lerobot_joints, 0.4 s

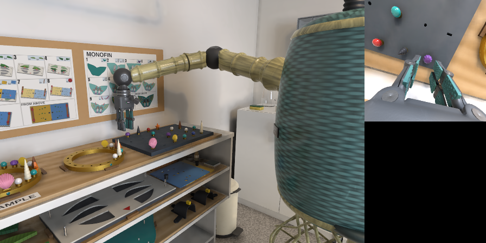R joints 111 50 61 90 104 77 -116, 817 -358 901, 0 0 -100, 49 87 0, 33. Torso joints 567. Base. Camera 332 661 1162, 19 -96 -21, -98 -20 0
{"j1.pos": 111.2, "j2.pos": 50.1, "j3.pos": 60.7, "j4.pos": 90.2, "j5.pos": 103.7, "j6.pos": 77.5, "j7.pos": -115.7, "grip.pos": 30, "t1.pos": 566.7, "forward.pos": 0.0, "left.pos": 0.0, "turn_left.pos": 0.0}

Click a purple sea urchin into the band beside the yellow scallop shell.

{"j1.pos": 110.0, "j2.pos": 49.8, "j3.pos": 60.3, "j4.pos": 90.0, "j5.pos": 103.1, "j6.pos": 76.0, "j7.pos": -115.6, "grip.pos": 30, "t1.pos": 566.7, "forward.pos": 0.0, "left.pos": 0.0, "turn_left.pos": 0.0}
